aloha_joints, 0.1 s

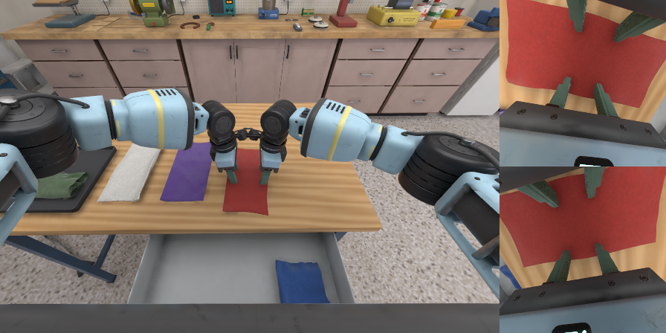R joints 101 16 -88 75 84 -79 -31, 556 -43 881, 0 13 -99, 100 -1 0, 47. L joints 114 15 -111 74 103 -64 -35, 561 50 879, 0 -14 -99, -100 1 0, 44. Torso joints 445. Base. Head 0 49. Camera 170 0 1355, 66 0 -75, 0 -100 0
[1.996, 0.258, -1.942, 1.300, 1.790, -1.117, -0.603, 0.40, 1.756, 0.284, -1.540, 1.307, 1.462, -1.387, -0.546, 0.43, 0.445, 0.000, 0.000, 0.000, -0.001, 0.849]

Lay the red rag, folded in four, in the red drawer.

[1.994, 0.257, -1.943, 1.298, 1.789, -1.116, -0.603, 0.40, 1.753, 0.284, -1.541, 1.305, 1.460, -1.384, -0.547, 0.43, 0.445, 0.000, 0.000, 0.000, -0.001, 0.849]
